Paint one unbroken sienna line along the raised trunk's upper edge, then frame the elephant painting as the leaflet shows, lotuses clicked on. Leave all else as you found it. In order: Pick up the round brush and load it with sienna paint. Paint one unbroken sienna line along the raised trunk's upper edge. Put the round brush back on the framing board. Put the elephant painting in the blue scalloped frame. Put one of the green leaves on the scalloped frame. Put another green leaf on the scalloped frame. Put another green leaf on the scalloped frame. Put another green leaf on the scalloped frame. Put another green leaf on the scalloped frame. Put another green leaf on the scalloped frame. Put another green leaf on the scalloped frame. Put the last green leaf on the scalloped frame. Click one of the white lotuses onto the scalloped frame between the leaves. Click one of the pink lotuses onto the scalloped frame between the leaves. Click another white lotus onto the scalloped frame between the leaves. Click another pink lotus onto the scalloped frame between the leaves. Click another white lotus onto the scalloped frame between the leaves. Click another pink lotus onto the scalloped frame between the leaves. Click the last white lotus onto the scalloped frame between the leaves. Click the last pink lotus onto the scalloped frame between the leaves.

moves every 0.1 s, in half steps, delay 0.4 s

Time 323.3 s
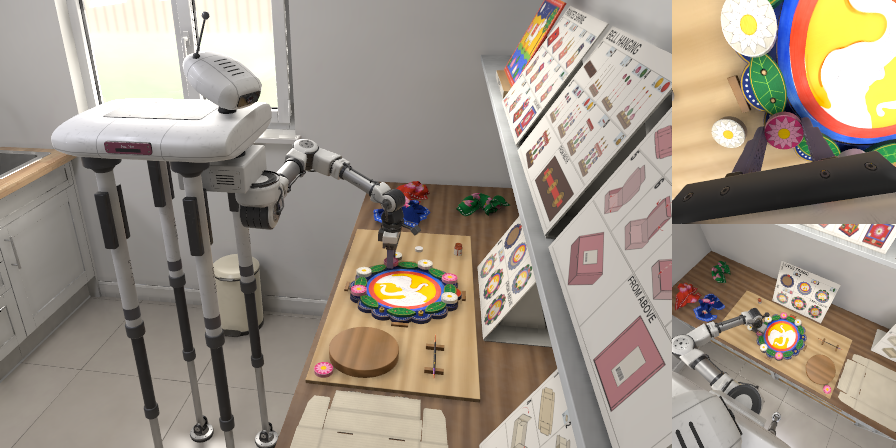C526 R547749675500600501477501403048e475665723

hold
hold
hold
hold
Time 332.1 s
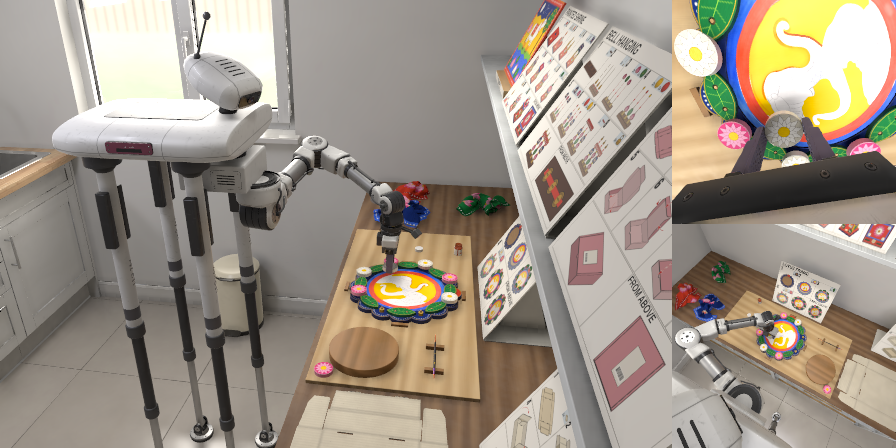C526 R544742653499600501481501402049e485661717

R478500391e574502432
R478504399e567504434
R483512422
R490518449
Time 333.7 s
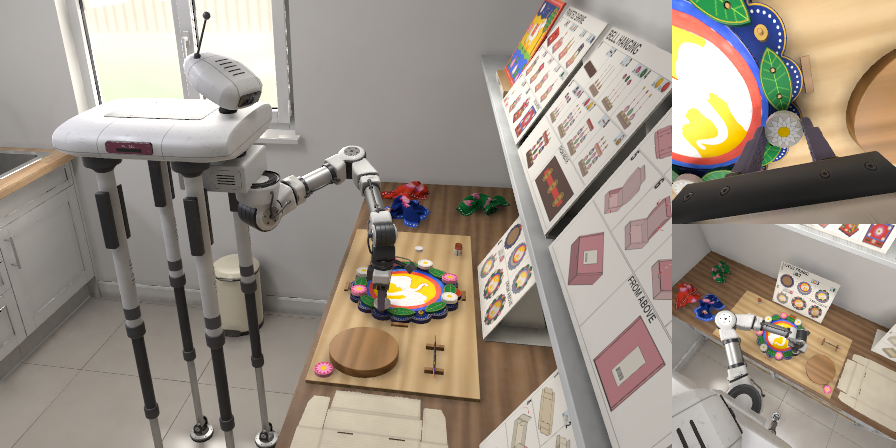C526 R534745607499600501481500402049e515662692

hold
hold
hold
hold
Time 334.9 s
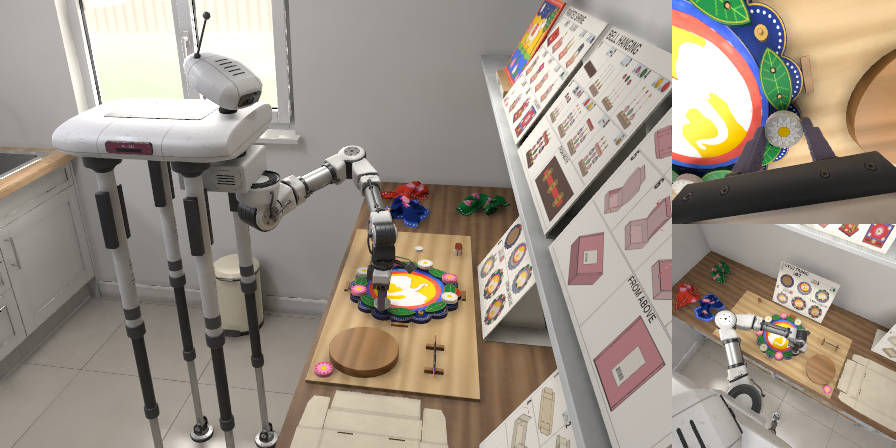C526 R534745607499600501481500402049e515662692

R499502499
R499508499
R499516499
R500520500
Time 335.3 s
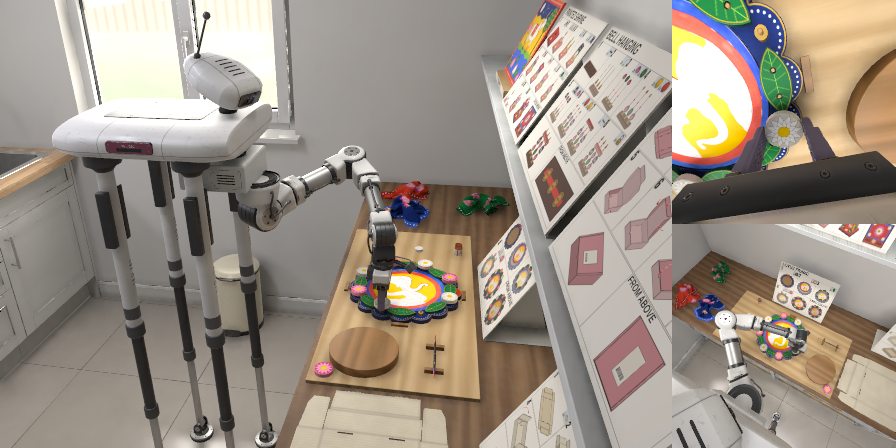C526 R534745607499600501481500402049e515662692

R500520500
R500520500
R500522500
R500524500
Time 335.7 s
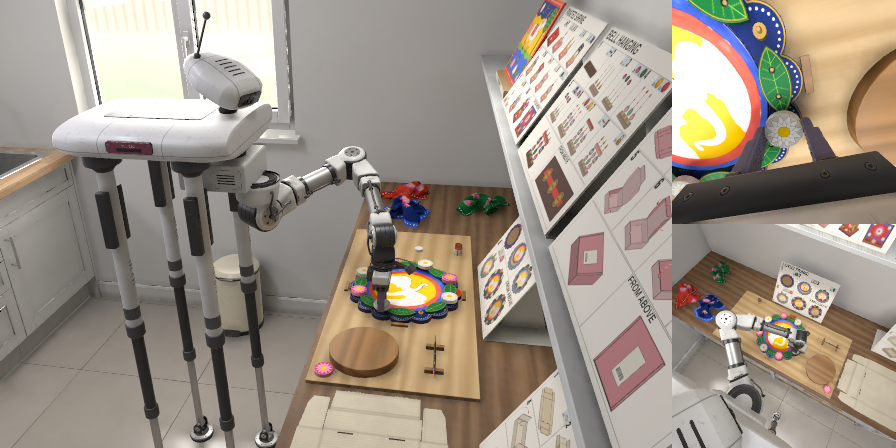C526 R534746607499600501481500402049e515663692

hold
hold
hold
hold
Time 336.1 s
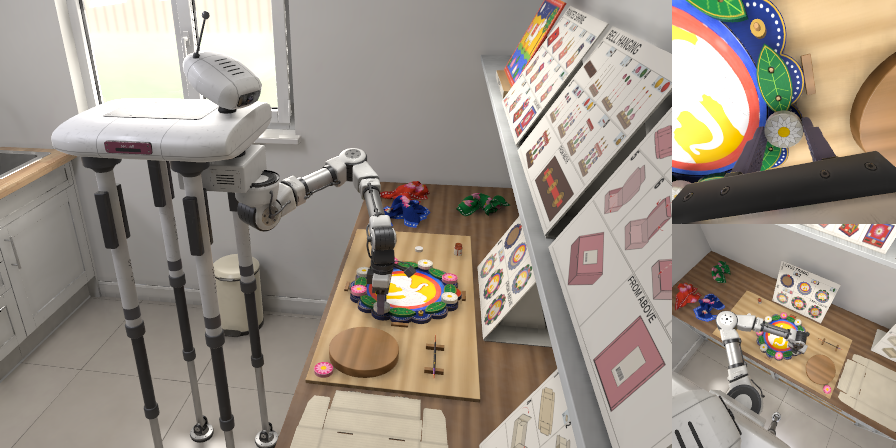C526 R534748607500600500481500402049e516664692

hold
hold
R500506500
R500498500
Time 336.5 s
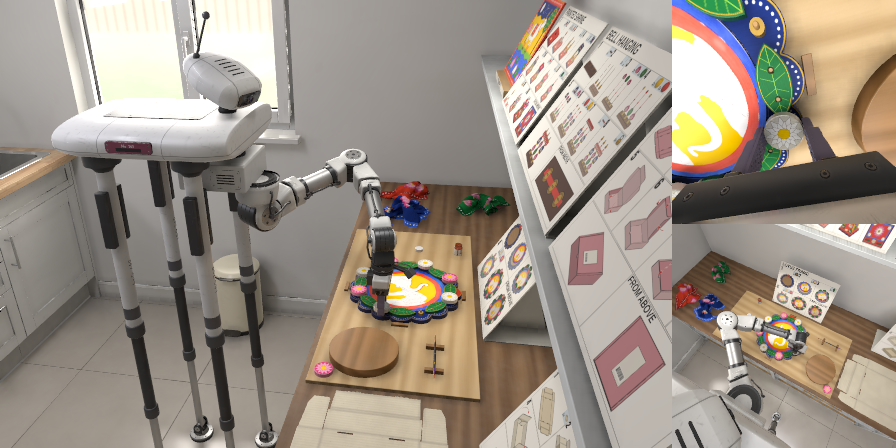C526 R534749607500600501481500402049e516665692

R500496500
hold
hold
hold
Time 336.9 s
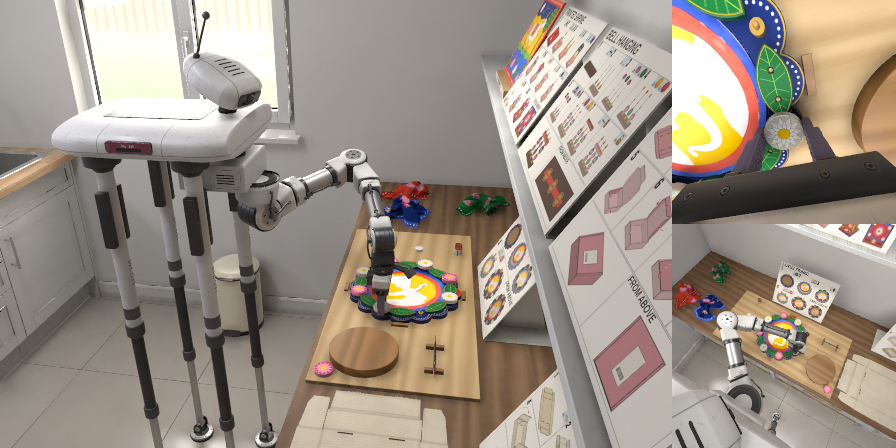C526 R534749607500600501481500402049e516665692

hold
hold
hold
hold
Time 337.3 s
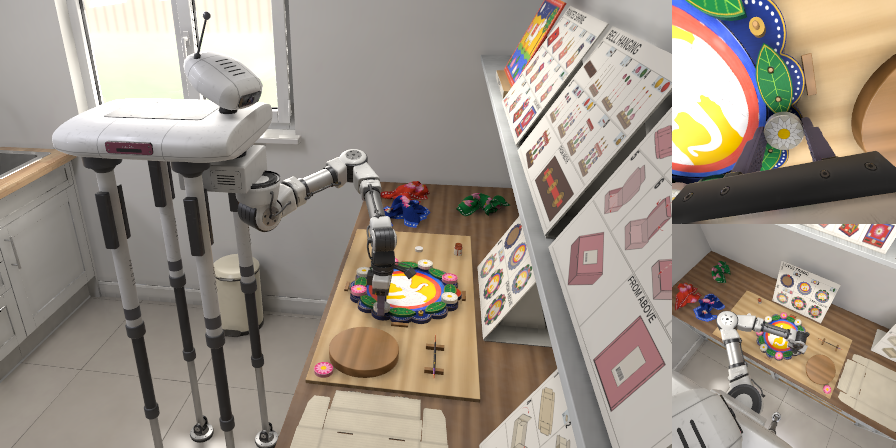C526 R534749607500600501481500402049e516665692

hold
hold
hold
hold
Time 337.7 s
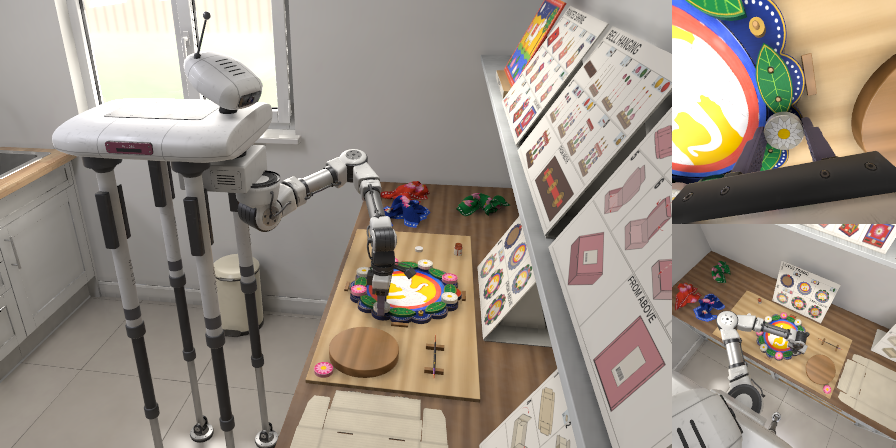C526 R534749607500600501481500402049e516665692

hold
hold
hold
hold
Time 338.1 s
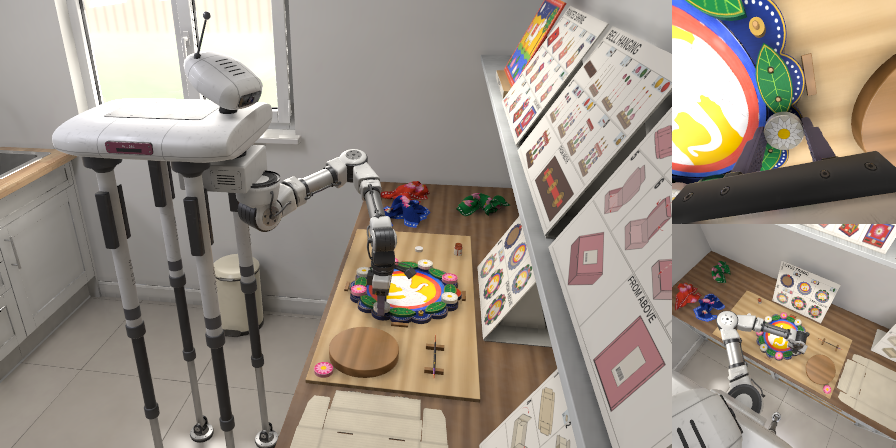C526 R534749607500600501481500402049e516665692

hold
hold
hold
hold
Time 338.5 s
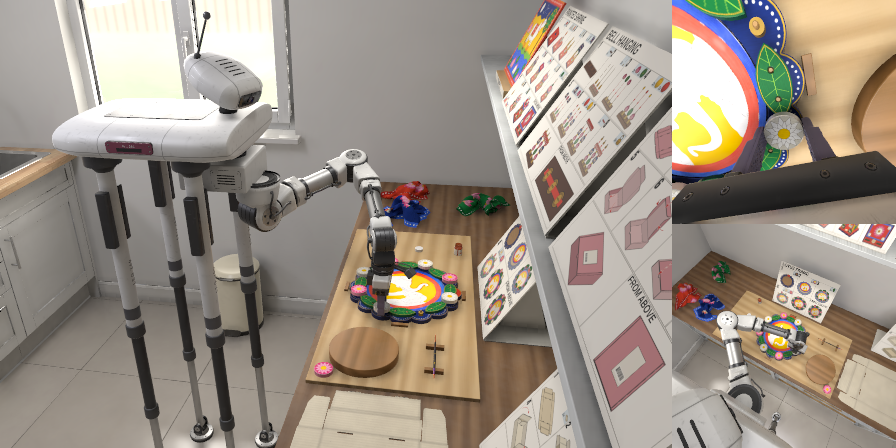C526 R534749607500600501481500402049e516665692

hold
R500500500
hold
hold
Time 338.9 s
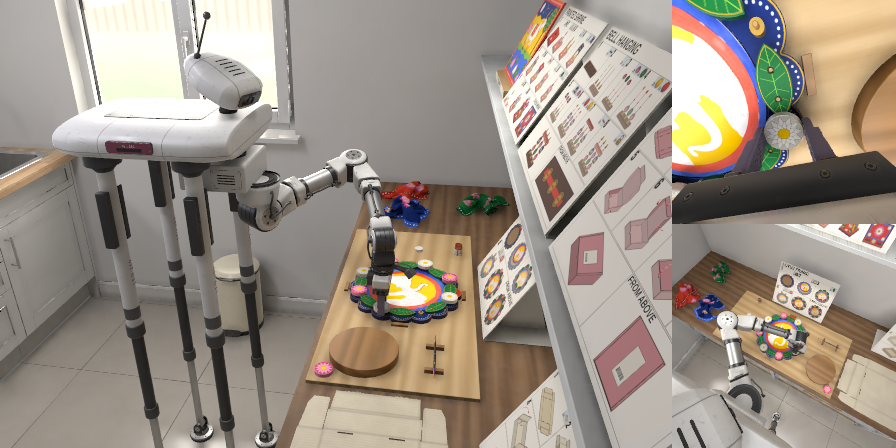C526 R534749607500600501481500402049e516665692

hold
R500500500500500500511
hold
hold
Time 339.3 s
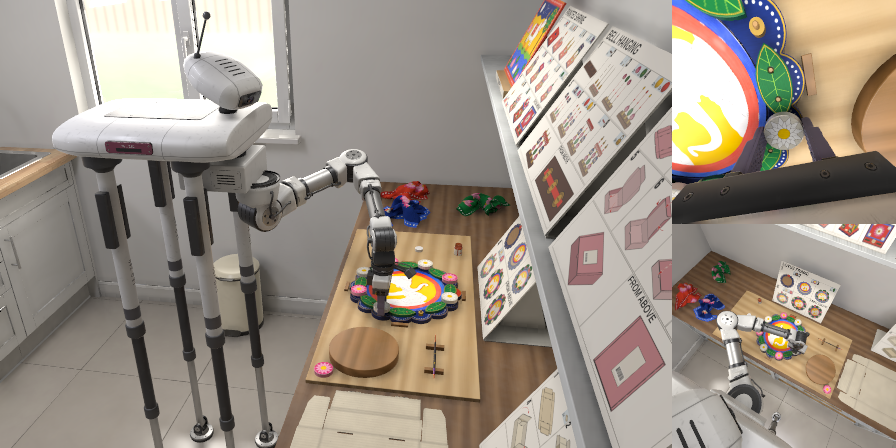C526 R534749607500600501481500402049e516665692

hold
hold
hold
R499496499
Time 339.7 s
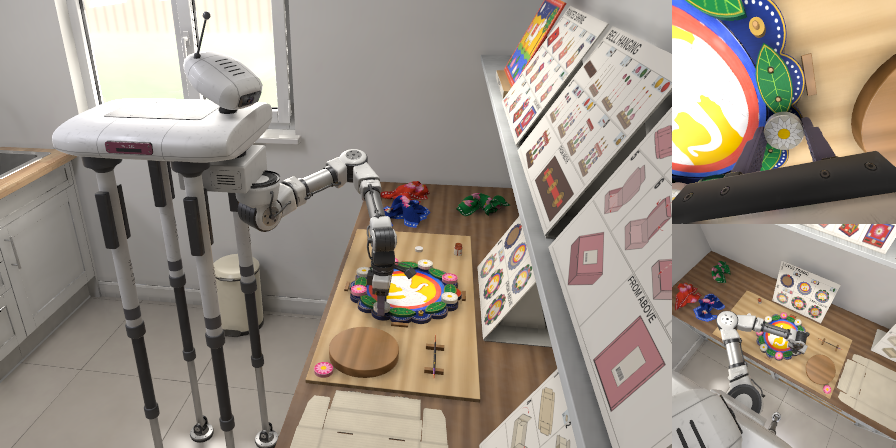C526 R534749607500600501481500402049e516665692

R496480496
R490466487500498500500
R475466463500494500503
R459476437500492500500e529482450
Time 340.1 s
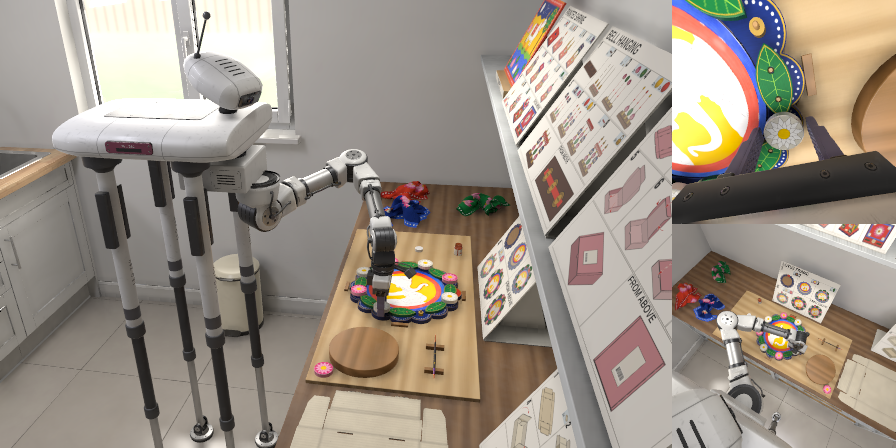C526 R534749607500600501481500402060e516665692

R445488417500490500500
R441496410500490500500
R440500408500488500500
R438500409500488500500e540500403
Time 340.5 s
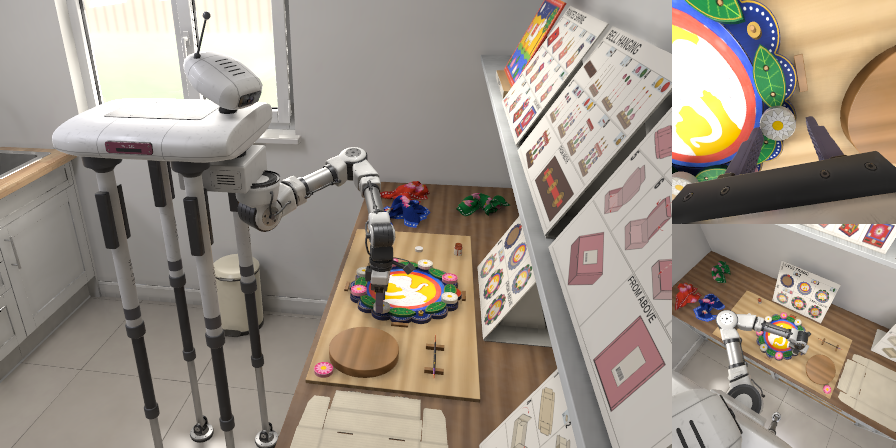C526 R531743602500600500484500401060e519662687

R438500409500488500500e535498398
R440500408500490500500e531502396
R440500408499490501500e524504394
R440500408499488501500e517504390
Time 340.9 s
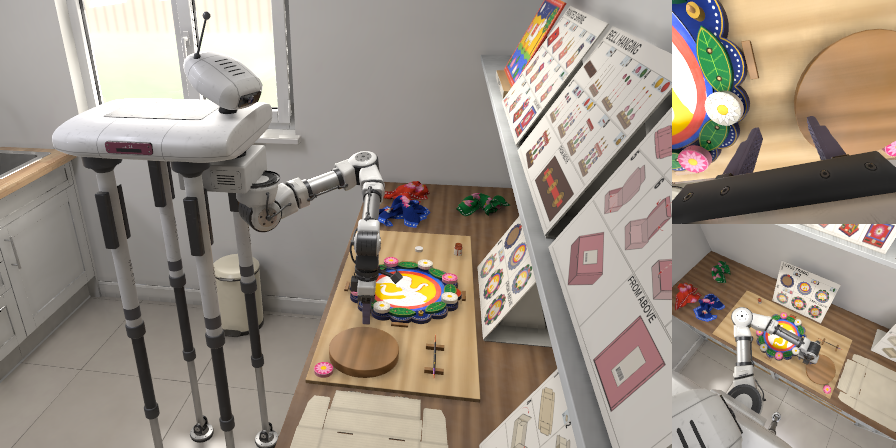C526 R519742584500600501491501400063e528662669

R440500408499488499500e510504388
R440502411499490499500e503506390
R448512422500492500500
R458520438499494501500
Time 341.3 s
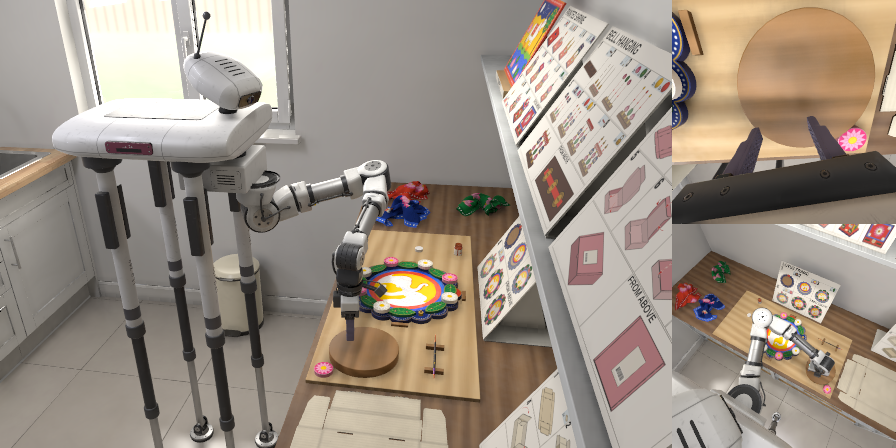C526 R508742568500600501498501400063e532662652

R471526455
R479524470
R490516484
R496506496500500500500
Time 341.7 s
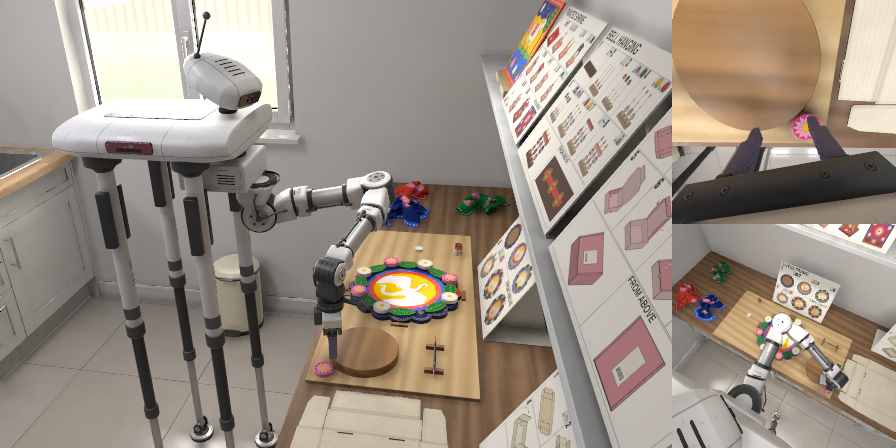C526 R495744549500600501506501400063e532665627

hold
hold
hold
hold
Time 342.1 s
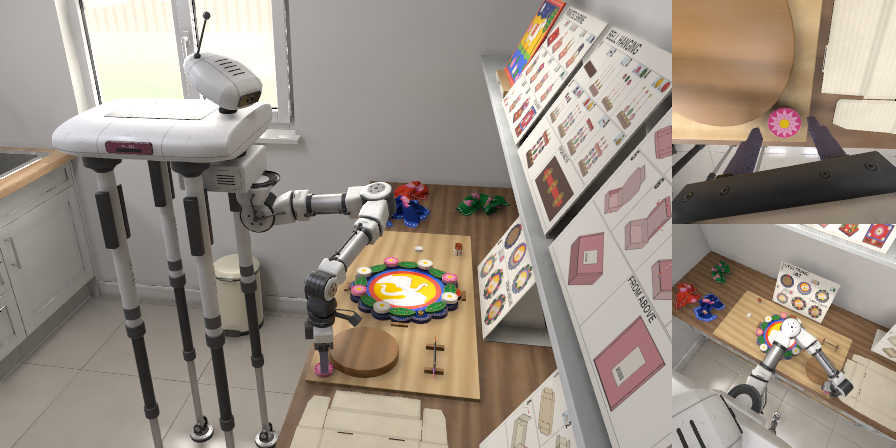C526 R491748544500600501507501400063e532667622

hold
hold
hold
hold
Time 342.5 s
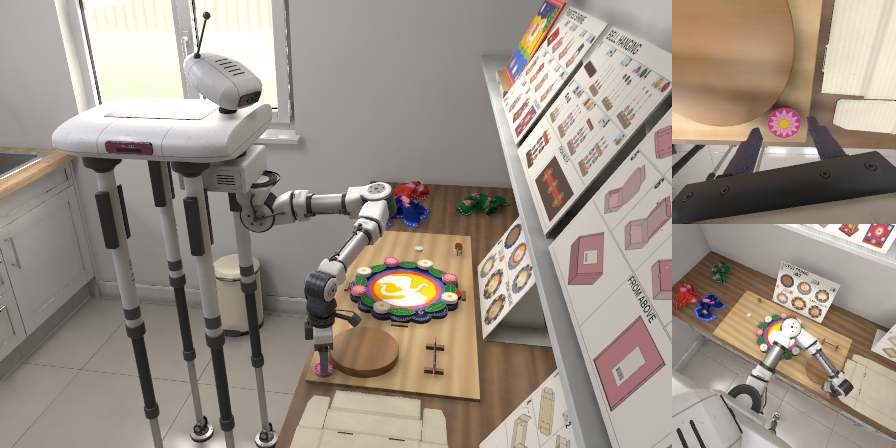C526 R491748544500600501507501400063e532667622

hold
hold
hold
hold
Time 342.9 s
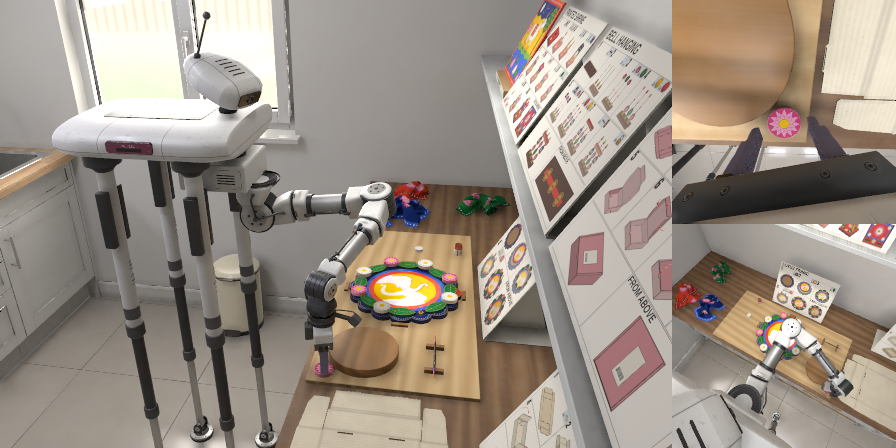C526 R491748544500600501507501400063e532667622

hold
hold
hold
hold
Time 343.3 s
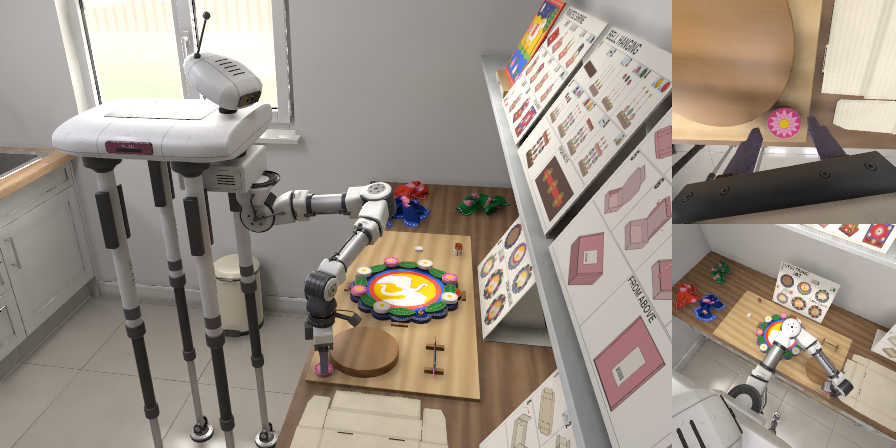C526 R491748544500600501507501400063e532667622

hold
R500512500
R499524499
R499530499e499508490
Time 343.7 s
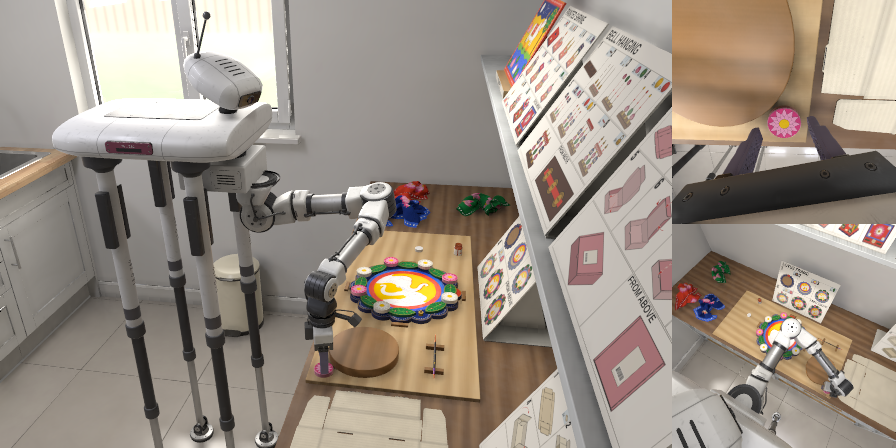C526 R491748544500600501507501400063e532667622

R500528500e500508494
R500518500
hold
hold
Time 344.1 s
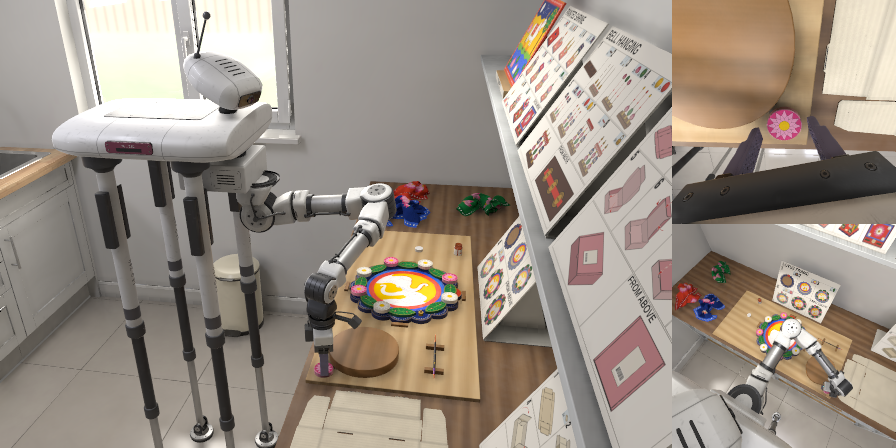C526 R491750544500600501507501400063e532669621

R500498500500500500460
R500500500500500500460
R500500500500500500460
hold
